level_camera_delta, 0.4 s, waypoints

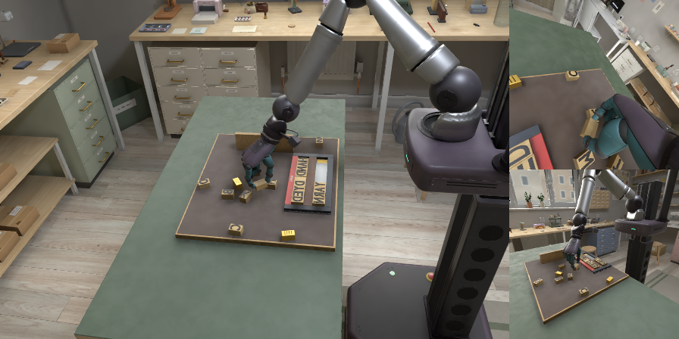R -39 820 984, 7 100 3, -92 7 -38, 18, tips 15 25 124, 15 70 125, 7 45 63, -10 42 56, -22 42 51. Base. Camera 901, -4 62 79, 100 7 0

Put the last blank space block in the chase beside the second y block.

R624499529501544494485t501514497i502486497m500500500r500499501l500500500 B500500500
